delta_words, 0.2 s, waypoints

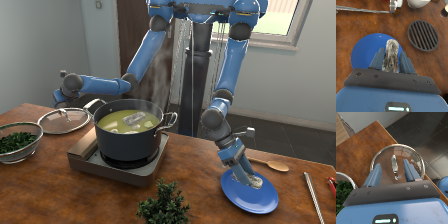R -489 464 861, -56 67 50, 67 0 75, 60. L 297 494 466, 56 68 -47, -61 -5 -79, 43. Camera 594, 3 49 87, 100 -6 0

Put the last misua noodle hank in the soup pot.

R right 0 L left 36 up 37 away 12 tipaway 1 cw 8 close 5
